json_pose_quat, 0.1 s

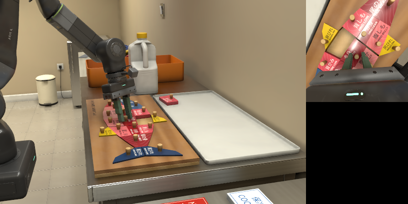R 487 12 42, 14 -17 -98, -78 -62 0, 27. Base. Camera 372 -1033 417, 19 94 -30, 98 -20 -2
{"arm": {"position": [0.487, 0.012, 0.042], "rotation": [0.045, 0.895, -0.433, 0.098], "gripper": 0.027}, "base": [0.000, 0.000, 0.000]}

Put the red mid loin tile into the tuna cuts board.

{"arm": {"position": [0.487, 0.013, 0.055]}}
